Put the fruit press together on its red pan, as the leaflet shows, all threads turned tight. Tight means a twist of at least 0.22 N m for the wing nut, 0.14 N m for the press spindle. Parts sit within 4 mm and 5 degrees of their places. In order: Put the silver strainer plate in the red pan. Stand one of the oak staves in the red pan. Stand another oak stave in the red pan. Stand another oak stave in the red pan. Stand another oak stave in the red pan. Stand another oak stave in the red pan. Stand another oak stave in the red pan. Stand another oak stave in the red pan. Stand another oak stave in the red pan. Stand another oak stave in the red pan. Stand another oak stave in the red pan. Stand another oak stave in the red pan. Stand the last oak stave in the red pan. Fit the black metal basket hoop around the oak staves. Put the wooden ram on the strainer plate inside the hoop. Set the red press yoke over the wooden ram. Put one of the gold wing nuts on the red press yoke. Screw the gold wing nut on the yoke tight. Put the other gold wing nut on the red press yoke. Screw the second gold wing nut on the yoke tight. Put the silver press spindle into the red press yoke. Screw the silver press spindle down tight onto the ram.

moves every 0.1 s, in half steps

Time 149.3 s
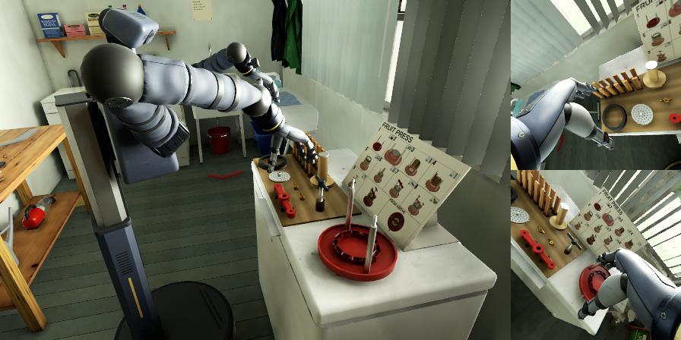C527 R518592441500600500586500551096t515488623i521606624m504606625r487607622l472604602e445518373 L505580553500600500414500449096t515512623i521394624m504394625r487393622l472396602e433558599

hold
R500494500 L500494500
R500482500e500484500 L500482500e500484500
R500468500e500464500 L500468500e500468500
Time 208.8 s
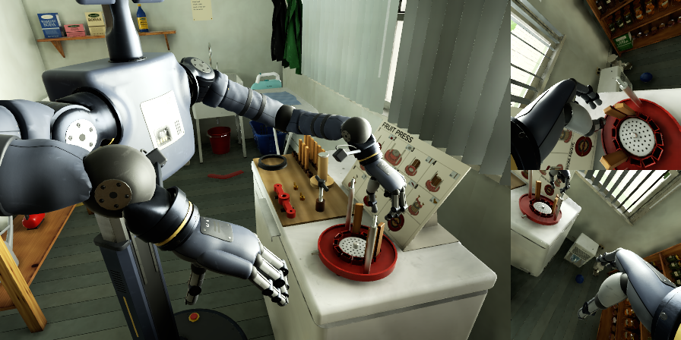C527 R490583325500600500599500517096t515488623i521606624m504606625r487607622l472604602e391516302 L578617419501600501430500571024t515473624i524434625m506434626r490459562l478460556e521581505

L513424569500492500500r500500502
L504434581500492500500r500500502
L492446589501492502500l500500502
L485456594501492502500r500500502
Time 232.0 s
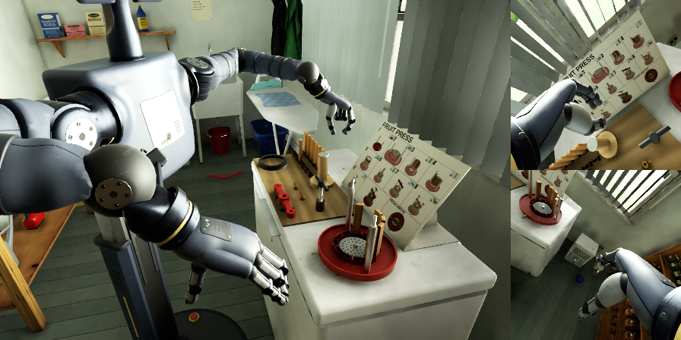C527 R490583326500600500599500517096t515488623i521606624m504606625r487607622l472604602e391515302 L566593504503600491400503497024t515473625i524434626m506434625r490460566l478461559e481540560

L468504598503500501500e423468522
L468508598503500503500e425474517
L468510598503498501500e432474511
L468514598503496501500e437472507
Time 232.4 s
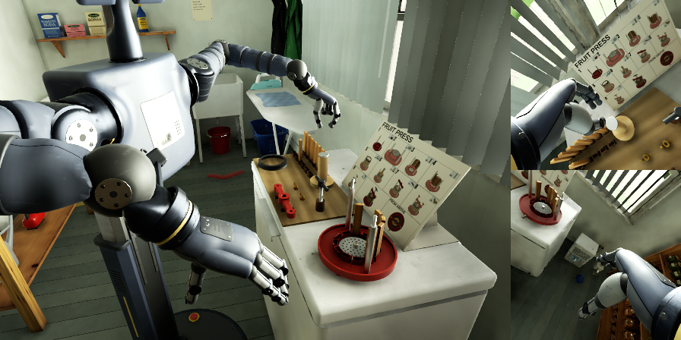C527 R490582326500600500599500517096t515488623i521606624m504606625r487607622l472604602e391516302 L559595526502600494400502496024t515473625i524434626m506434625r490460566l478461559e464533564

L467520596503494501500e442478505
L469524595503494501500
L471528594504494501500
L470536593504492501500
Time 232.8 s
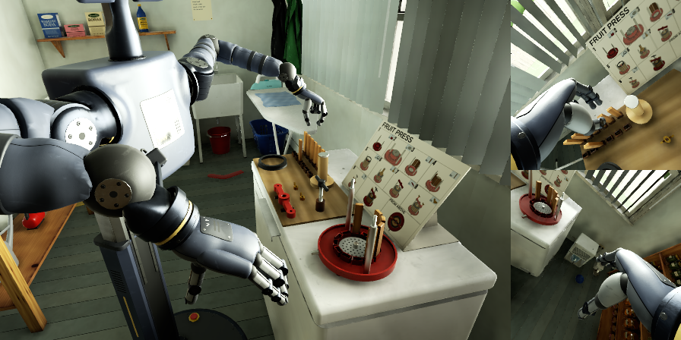C527 R489583326500600500599500517096t515488623i521606624m504606625r487607622l472604602e391515302 L551601547501600496400501491024t515473625i524434626m506434625r490460566l478461559e453529564

L473542589503492501500
L475550587503492501500
L479558581504492501500
L483566575504492501500
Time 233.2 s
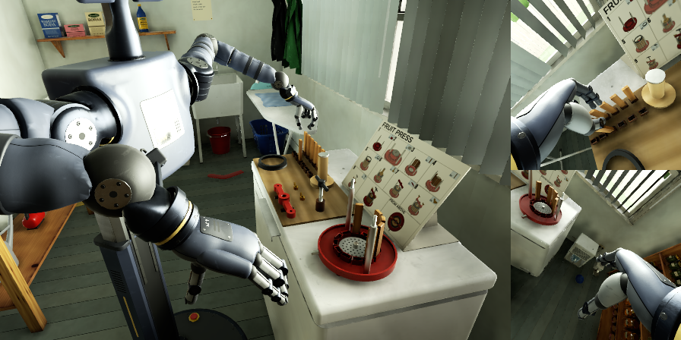C527 R489583326500600500599500517096t515488623i521606624m504606625r487607622l472604602e391515302 L546613566501600498401501485024t515473625i524434626m506434625r490460566l478461559e450527564

L486568570503490501500e516522503
L487562561503492501500e518522502
L493550541502496499500
L494536521502496499500
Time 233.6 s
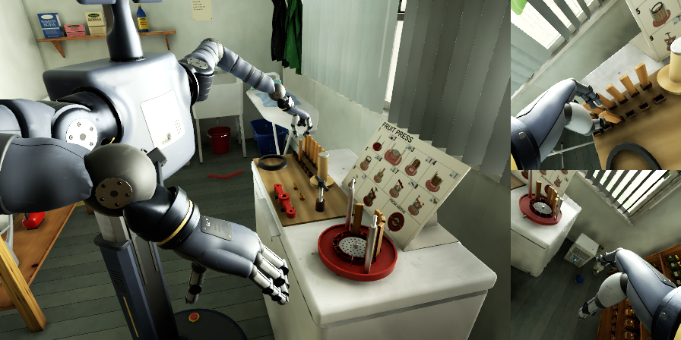C527 R490582326500600500599500517096t515488623i521606624m504606625r487607622l472604602e391516302 L544626577501600499402500480024t515473625i524434626m506434625r490460566l478461559e455531564

L498518507
hold
hold
hold
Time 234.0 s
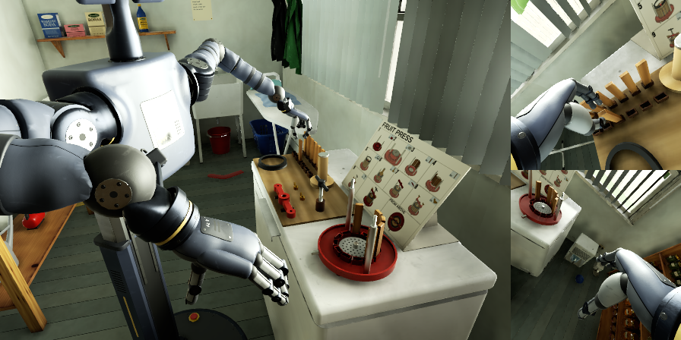C527 R490583326500600500599500517096t515488623i521606624m504606625r487607622l472604602e391515302 L544627578501600500402501480024t515473625i524434626m506434625r490460566l478461559e456532564

L500518500501502502500t500495500i500505500m500504500
L500534500t500494500m500505500
L502536499t500494500i500506500m500505500
L500530500t500494500i500506500m500505500
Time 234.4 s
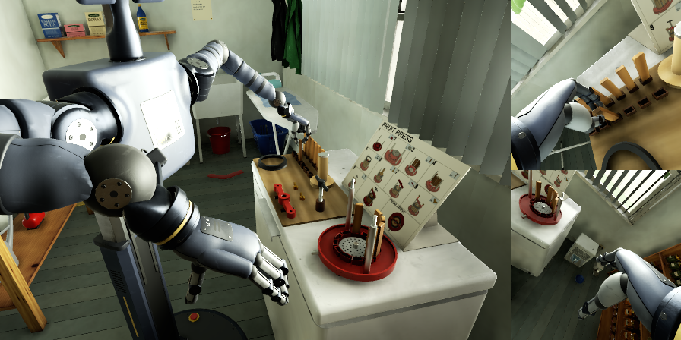C527 R490583326500600500599500517096t515488623i521606624m504606625r487607622l472604602e391515302 L544634578500600500402500481013t515467625i524440626m506439625r490460566l478461559e459533564

L500516500t500495500i500506500m500505500
L500504500t500495500i500506500m500505500
Lt500499500i500502500m500503500
Lt501492497i499503498m500502498
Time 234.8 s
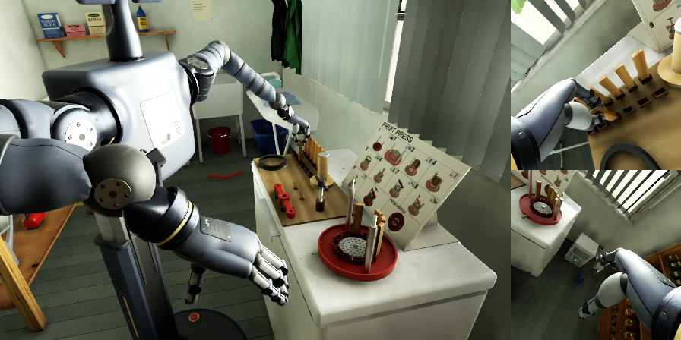C527 R489583326500600500599500517096t515488623i521606624m504606625r487607622l472604602e391515302 L544635578500600500402500480007t515465625i524444626m507443626r490460566l478461559e461534564

Lt501486495i498506497m499504497r500500497l501499498
Lt502482493i498508497m499506496l501499497
Lm499507497r500500497
Lr500500497l501500498
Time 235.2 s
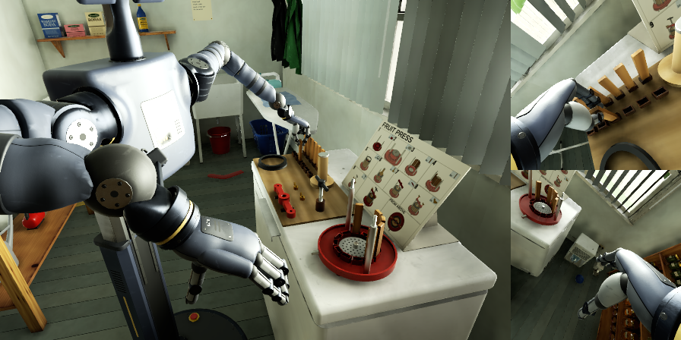C527 R490583326500600500599500517096t515488623i521606624m504606625r487607622l472604602e391515302 L544635578500600500402500480005t515463624i524443626m506442625r490460563l479460557e461534564

L500494500t502485495i498509497r500500497l501500498
L500476500r500500497l500500498
L501454497500502500500
L503432484500512500500r500499497l500500498
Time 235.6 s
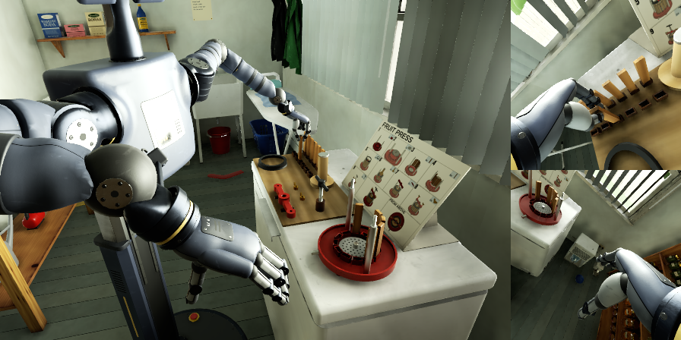C527 R490583326500600500599500517096t515488623i521606624m504606625r487607622l472604602e391515302 L544628577500600500402500482005t515463624i523443626m506443625r490460560l479460554e458533564

L506416468500522500500
L511410458500530500500l500499498
L515410452498536501500r499499498l500499498
L517412452498538501500e477514501
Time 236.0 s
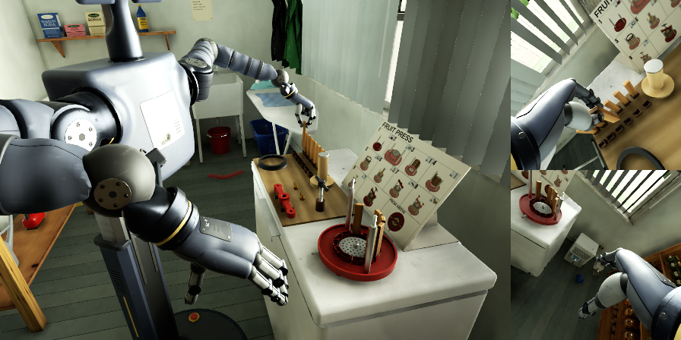C527 R489583326500600500599500517096t515488623i521606624m504606625r487607622l472604602e391515302 L547608568500600500400500506005t515463624i523443626m506443625r490459557l478459552e450531564

L517414452500538500500e490514501
L517416450500536500500t501485494r500498499l500499499e503510501
L515420446498536501500
L517426439498536501500
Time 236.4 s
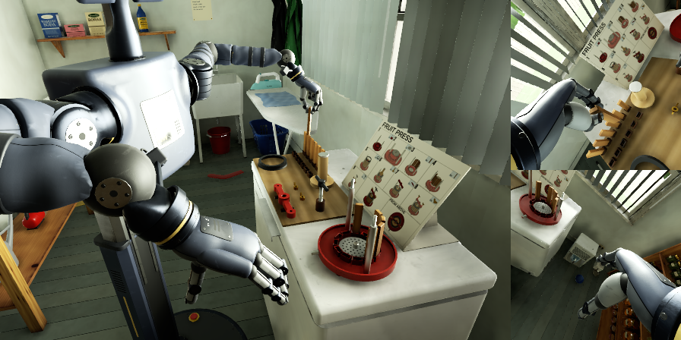C527 R489582326500600500599500517096t515488623i521606624m504606625r487607622l472604602e391515302 L550592558500600500405500531005t514463624i523443626m506443625r490457556l478459551e449534565

L520434434500536500500
L522444429500538500500
L524456422498538501500
L525468413498536501500
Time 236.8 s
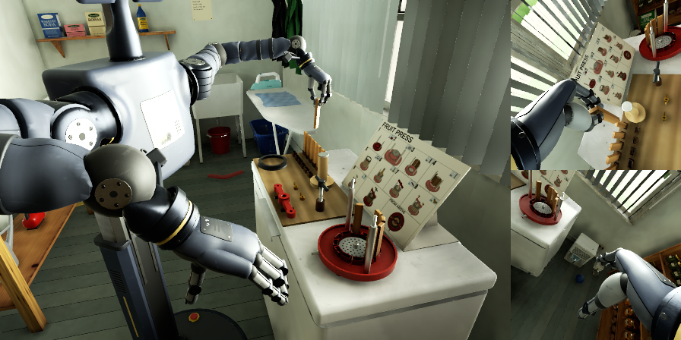C527 R489583326500600500599500517096t515488623i521606624m504606625r487607622l472604602e391515302 L556578539500600500420500560005t514463624i523444626m506443625r490457556l478458551e458536565

L527480406500536500500
L528488402500536500500
L528494402500536500500
L530498401498536501500
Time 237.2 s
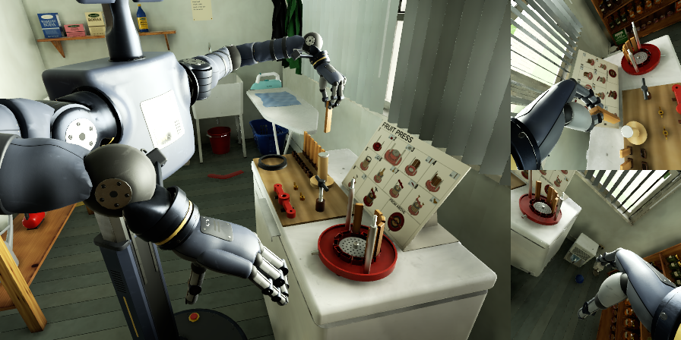C527 R489583326500600500599500517096t515488623i521606624m504606625r487607622l472604602e391515302 L562576518500600500439500580005t514463624i523444626m506443625r490457556l478458551e473538562

L530502401498536501500
L529504399500536500500
L529506399500536500500
L529506399499538498500
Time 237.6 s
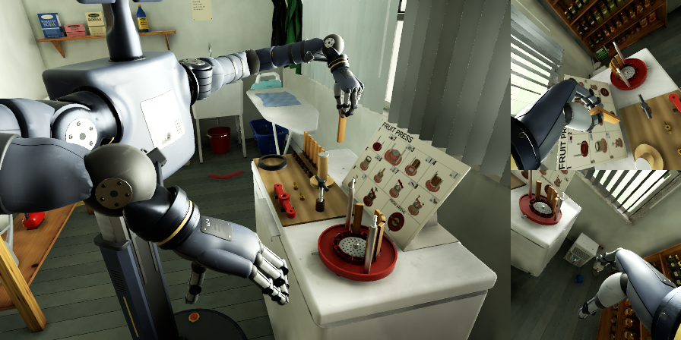C527 R490582326500600500599500517096t515488623i521606624m504606625r487607622l472604602e391515302 L568576498499600500461500592005t514463624i523444626m506443625r490457556l478458551e492542555

L529506399499536498500
L527508400500536500500e581512439
L527508400500536500500e578508431
L528510402499536498500e575510424
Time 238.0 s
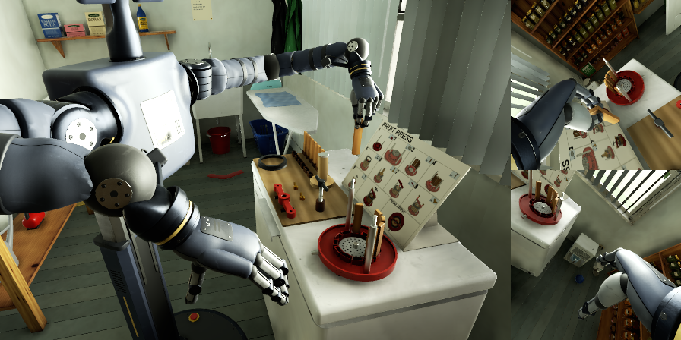C527 R490583326500600500599500517096t515488623i521606624m504606625r487607622l472604602e391515302 L575578473500600500492500600005t514463624i523444626m506443625r490457556l478458551e510545541

L525516405497536499500e567508422
L520522411498536501500
L517528418500536500500
L512538424499536498500
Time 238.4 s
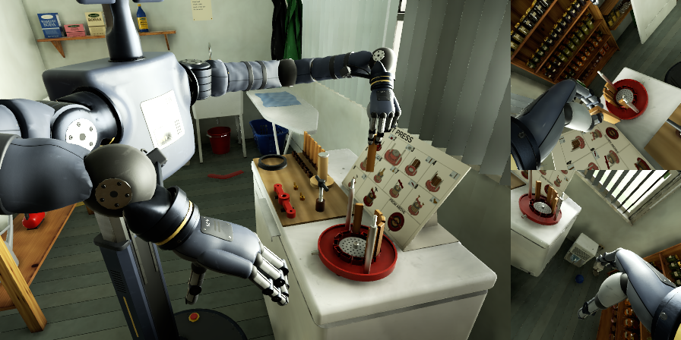C527 R490583326500600500599500517096t515488623i521606624m504606625r487607622l472604602e391515302 L579583455499600499517501599005t514463624i523444626m506443625r490457556l478458551e523548523

L508548432499536498500
L502560442500538500500
L496570451500538500500
L488582460499536498500
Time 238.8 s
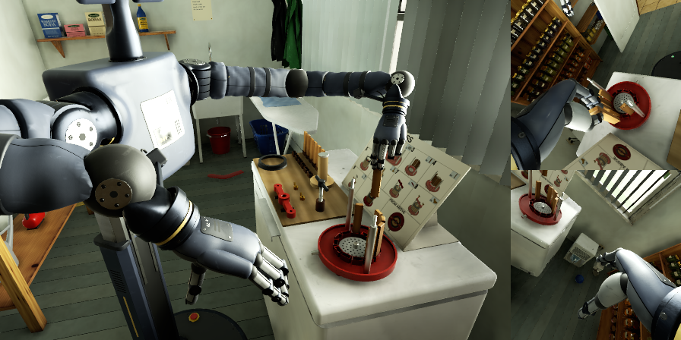C527 R490583326500600500599500517096t515488623i521606624m504606625r487607622l472604602e391515302 L579599441499600499548501588005t514463624i523444626m506443625r490457556l478458551e530553506

L483590468499536498500e508534449
L483590474499534498500e508530449
L484586478500530500500
L489568485502520499500
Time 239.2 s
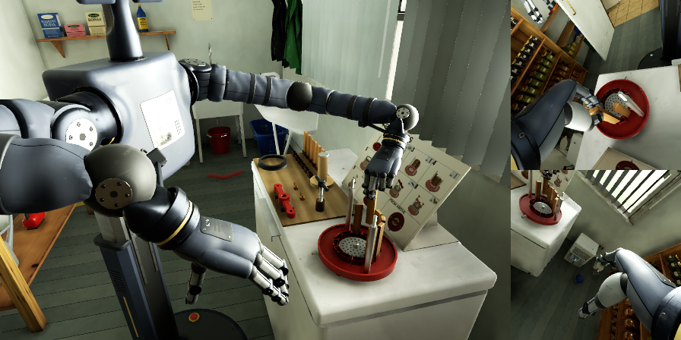C527 R490583326500600500599500517096t515488623i521606624m504606625r487607622l472604602e391515302 L576618435499600499568501574005t514463624i523444626m506443625r490457556l478458551e531561494

L496546493501510497500
L499522498
hold
hold
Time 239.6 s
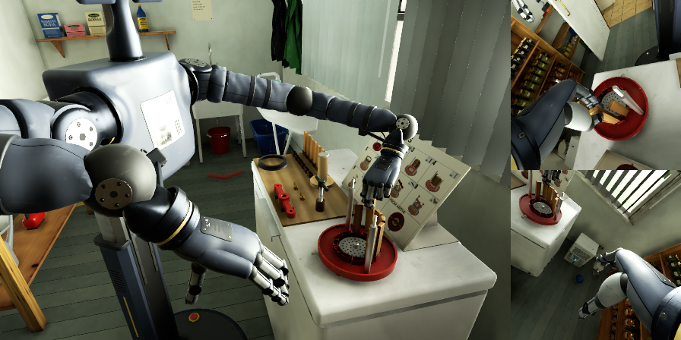C527 R490582326500600500599500517096t515488623i521606624m504606625r487607622l472604602e391515302 L576622434500600499569500572005t514463624i523444626m506443625r490457556l478458551e531563491

Lt502486495i499509496
L500500500499500503500
L501504502499498504500
L503508501498496507500
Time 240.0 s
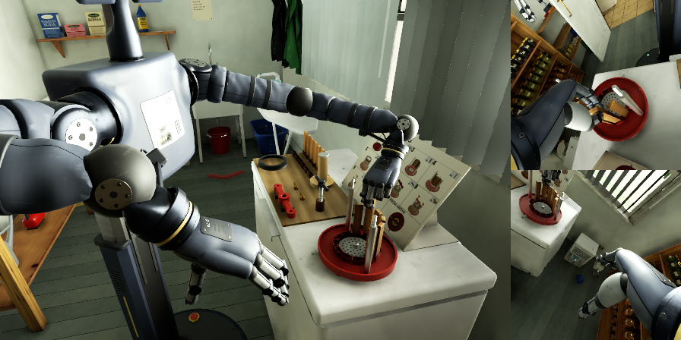C527 R490583326500600500599500517096t515488623i521606624m504606625r487607622l472604602e391515302 L576623435498600499569502573005t514463624i524444625m506443625r490457556l478458551e531564491

L501510502499496509500
L501510504498496507500
L501510502
L500512500
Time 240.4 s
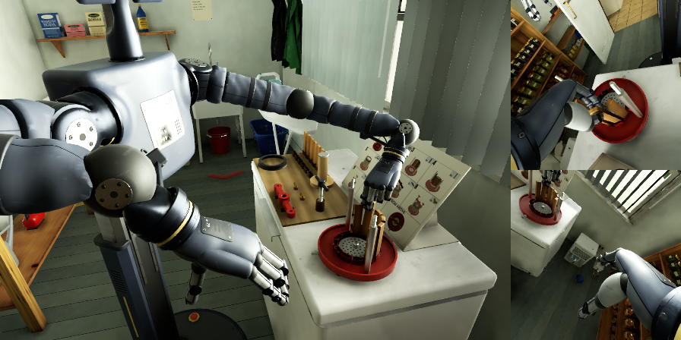C527 R490583326500600500599500517096t515488623i521606624m504606625r487607622l472604602e391515302 L576625435494600497567506574005t514463624i524444625m506443625r490457556l478458551e531565488

L500512500
L499514503
L500500500
hold
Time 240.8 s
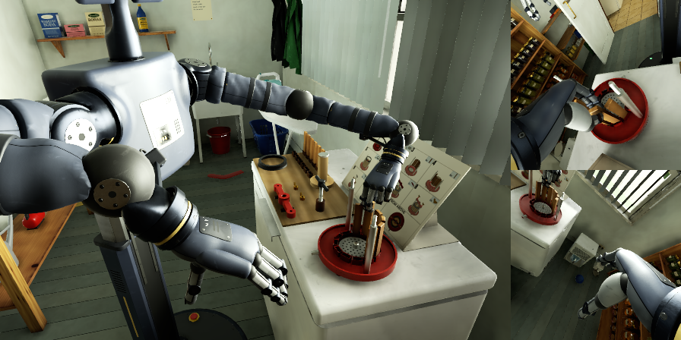C527 R489583326500600500599500517096t515488623i521606624m504606625r487607622l472604602e391515302 L576626435494600497567506574005t514464624i524444625m506443625r490457556l478458551e531565487

hold
hold
hold
hold
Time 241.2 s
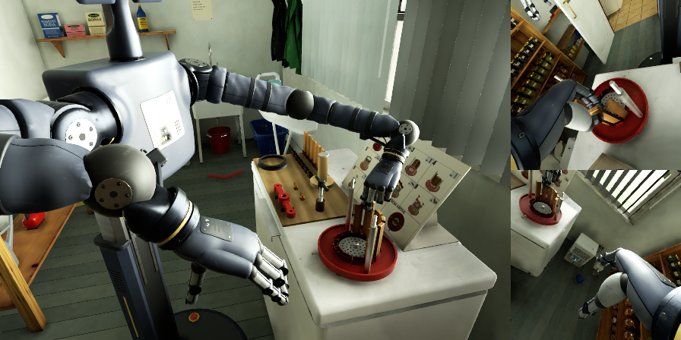C527 R489582326500600500599500517096t515488623i521606624m504606625r487607622l472604602e391515302 L576626435494600497567506574005t514464624i524444625m506443625r490457556l478458551e531565487

L501500502
L501504502502500499500
L498508501
L497510499
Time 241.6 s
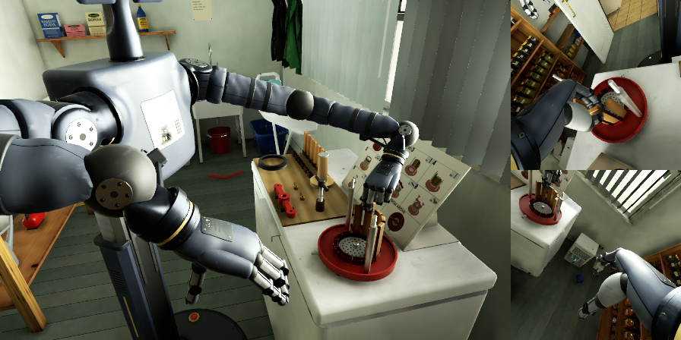C527 R490583326500600500599500517096t515488623i521606624m504606625r487607622l472604602e391515302 L576627435494600498567505574005t514464624i524444625m506443625r490457556l478458551e531566488

L498510501
L500510500
L500512500
L500512500
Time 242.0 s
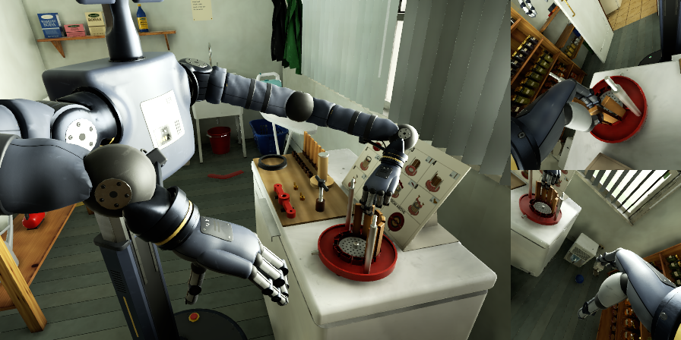C527 R490583326500600500599500517096t515488623i521606624m504606625r487607622l472604602e391515302 L576629435494600498567505574005t514464624i524444625m506443625r490457556l478458551e530567486

L500508500
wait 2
Lt503487496i498508497
L500502500t501494499i499504499m500503499
L500500500t500501500i500499500m500499500
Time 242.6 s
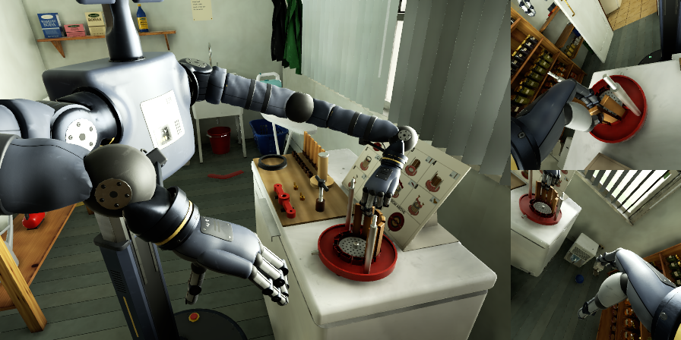C527 R490583326500600500599500517096t515488623i521606624m504606625r487607622l472604602e391515302 L576630435494600498567505574005t514464624i524444625m506443625r490457556l478458551e530567486

Lt500501500i500498500m500498500
L500496500t500502500i500497500m500497500
L500492500t500503500i500496500m500496500
L500476500t500507500i500492500m500493500r500501502l500501501
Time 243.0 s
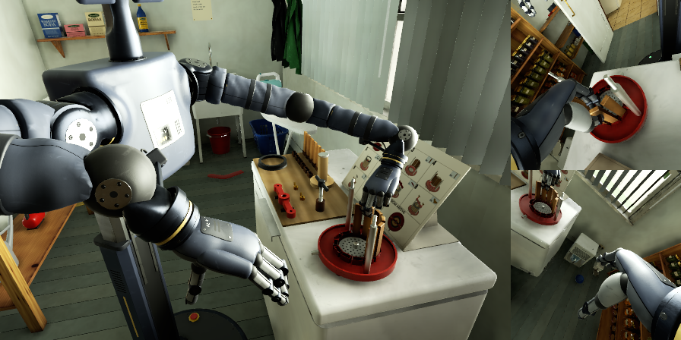C527 R490583326500600500599500517096t515488623i521606624m504606625r487607622l472604602e391515302 L576629435494600498567505574011t514467624i524441625m506439625r490457556l478458551e530567486

L499456504502498499500r500502506l501502505
L504432518502488495500t501504500r500501505l500501504
L509416533504476492500r500501503l500501503
L511410545506470492500r500500502l500500502e493458585
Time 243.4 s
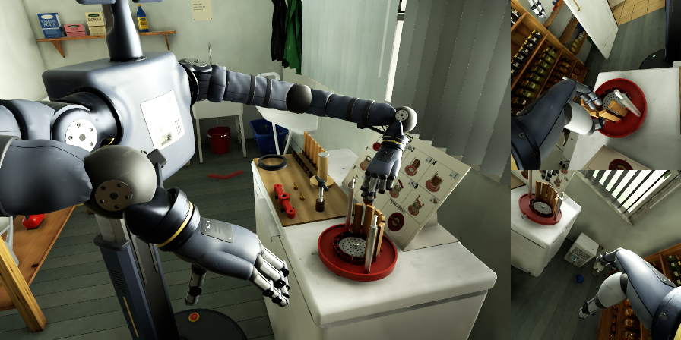C527 R490583325500600500599500517096t515488623i521606624m504606625r487607622l472604602e391515302 L577616438498600500560501580023t515472624i524434625m506434625r490459561l478460555e530562498

L512414553507468489500r500500502e489452584
L512420561507466489500r500500502l501500502
L511426568507464489500r500500502
L507434578507466489500r500500502l500500502
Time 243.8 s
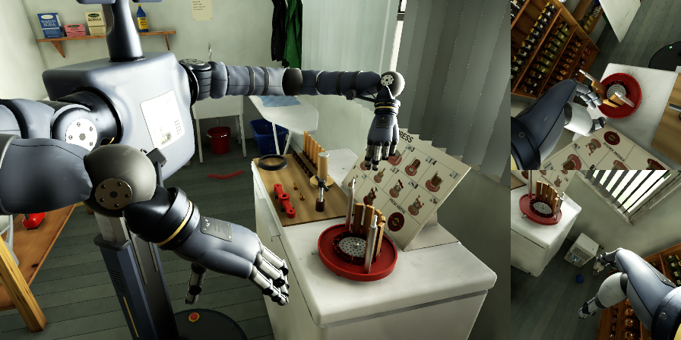C527 R490583326500600500599500517096t515488623i521606624m504606625r487607622l472604602e391515302 L580597452505600506536492593024t515473624i524434625m506434625r490459563l479460557e526553516

L504442585507466489500r500500502l500500502
L499452591508466491500
L494460595508466491500r500501501
L489466597507466489500r500501501
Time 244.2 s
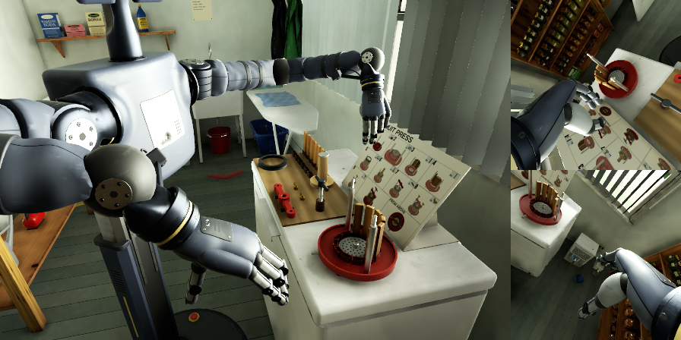C527 R490583326500600500599500517096t515488623i521606624m504606625r487607622l472604602e391515302 L580586472511598514510485598024t515473624i524434625m506434625r490459565l478460559e517547533

L485470598507466489500
L481474599507466489500
L479478600507466489500
L479482600507466489500
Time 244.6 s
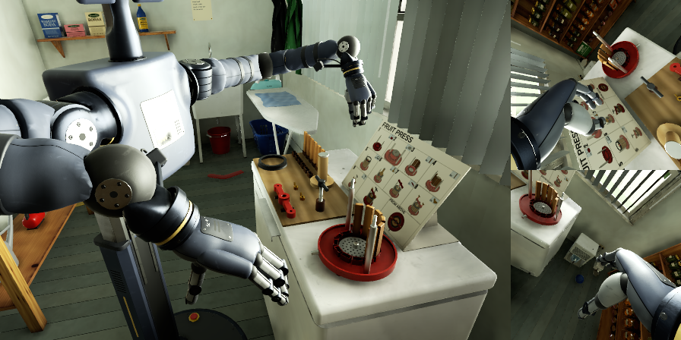C527 R490583326500600500599500517096t515488623i521606624m504606625r487607622l472604602e391515302 L576580495514596522482480596024t515473624i524434625m506434625r490460566l478460559e502544548

L477482601508466491500
L477482601508466491500
L478484603509466489500
L478484603509466489500
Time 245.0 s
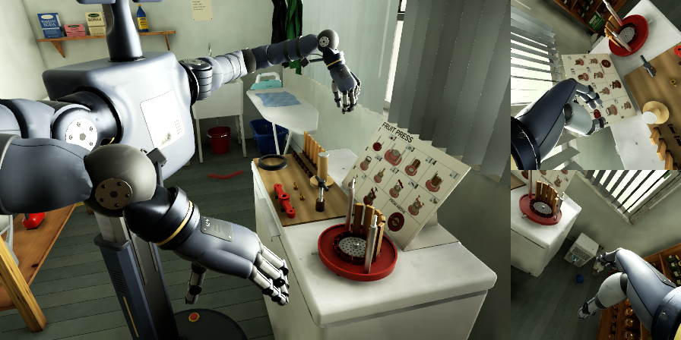C527 R490583326500600500599500517096t515488623i521606624m504606625r487607622l472604602e391515302 L571576518515594532456477587024t515473624i524434625m506434625r490460566l478460559e486541557

L477484601507466489500
L479492598507466489500e438492523
L480500596508466491500e443498517
L480510591507466489500e446496514
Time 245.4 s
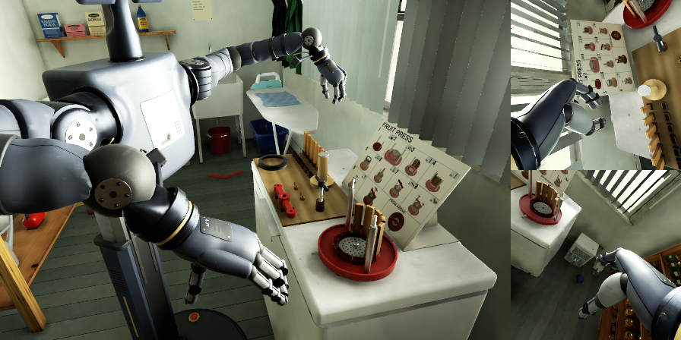C527 R489583326500600500599500517096t515488623i521606624m504606625r487607622l472604602e391516302 L566574541513591541433478571024t515473624i524434625m506434625r490460566l478460559e472539562

L482520589509466489500
L482528584509466489500
L483536582507466489500
L485546579507466489500
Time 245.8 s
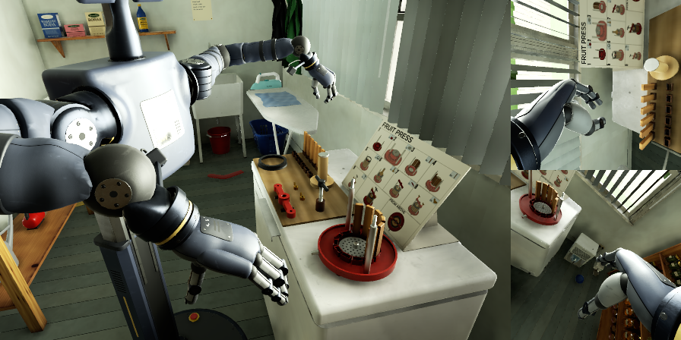C527 R489583326500600500599500517096t515488623i521606624m504606625r487607622l472604602e391515302 L562580560508587548415481549024t515473624i524434625m506434625r490460566l478460559e461537564

L485556575509466489500
L486568570509466489500
L485574568507466489500
L487578568507466489500e504508501
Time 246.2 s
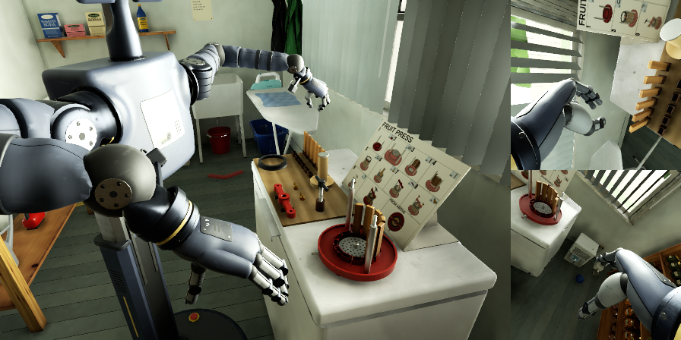C527 R489583326500600500599500517096t515488623i521606624m504606625r487607622l472604602e391515302 L558595577502584555404486524024t515473624i524434625m506434625r490460566l478460559e457535565

L487582568509466489500e513514500
L488584565509466489500e521514499
L488584565507466489500
L490578563507466489500
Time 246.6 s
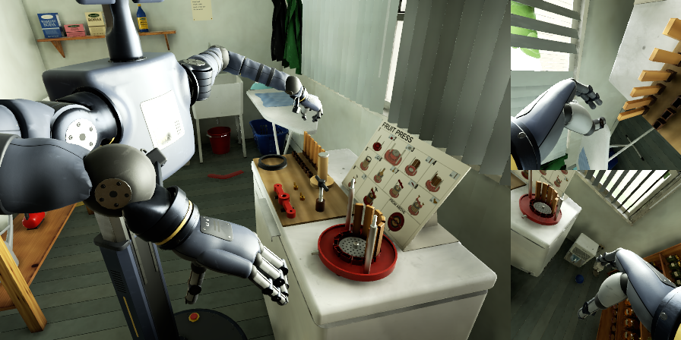C527 R489582326500600500599500517096t515488623i521606624m504606625r487607622l472604602e391515302 L555613592493580559400494497024t515473624i524434625m506434625r490460566l478460559e461538564

L492574556507470489500
L494558538504480492500
L496540518503488497500
L498520507
